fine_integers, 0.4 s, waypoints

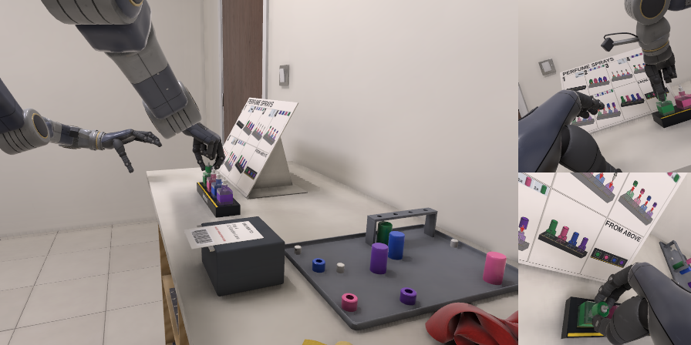R 600 -42 920, 1 0 -100, 35 -94 1, 13, tips 15 33 124, 24 61 125, 6 61 125, -10 43 56, -22 42 51. L 604 199 929, 16 -73 -66, -57 48 -66, 96, tips 15 12 123, 21 -106 124, 4 -106 125, -13 -107 122, -28 -104 102. Base. Camera -263 -584 1149, 89 39 -24, 41 -91 1
60027,-4211,91985,30864,5585,197,1333,1481,3264,12384,2401,6090,12502,593,6104,12482,-1012,4279,5595,-2181,4183,5106,60367,19919,92905,9341,-26068,12352,9600,1506,1202,12308,2107,-10569,12422,400,-10624,12529,-1253,-10689,12155,-2813,-10440,10220,0,0,0

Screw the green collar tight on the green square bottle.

60109,-4162,91906,30859,5634,144,1628,1458,3041,12407,2398,6305,12512,593,6324,12501,-1059,4236,5634,-2111,4096,5183,60441,19974,92855,9348,-26073,12332,9600,1501,1199,12308,2112,-10566,12424,401,-10620,12530,-1257,-10691,12154,-2816,-10436,10223,0,9,1
